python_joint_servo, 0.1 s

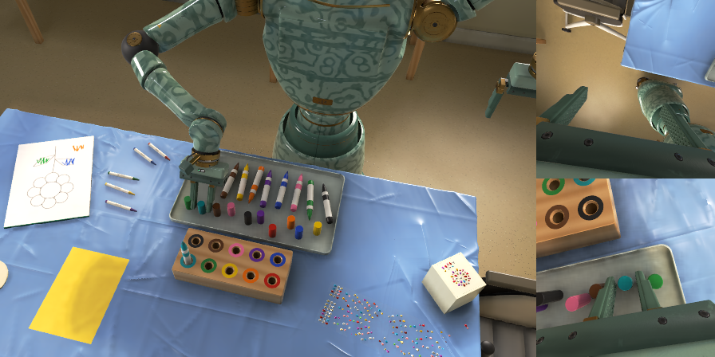R joints 83 51 -90 109 67 -79 90, 580 -240 33, 50 -1 -87, -1 -100 0, 30. L joints 26 135 -13 116 159 -91 37, 362 440 304, 0 0 -100, 0 -100 0, 110. Torso joints 228. Base. Camera 1195 73 1046, -58 -13 -80, -23 97 1
right.servo_j([1.455, 0.891, -1.566, 1.898, 1.174, -1.372, 1.577])
right.gripper.move(0.030)
left.servo_j([0.462, 2.351, -0.225, 2.023, 2.773, -1.594, 0.647])
left.gripper.move(0.110)
torso.move(0.228)
base.move(0.000, 0.000, 0.000)

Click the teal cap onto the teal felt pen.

right.servo_j([1.454, 0.892, -1.566, 1.899, 1.173, -1.371, 1.578])
right.gripper.move(0.000)
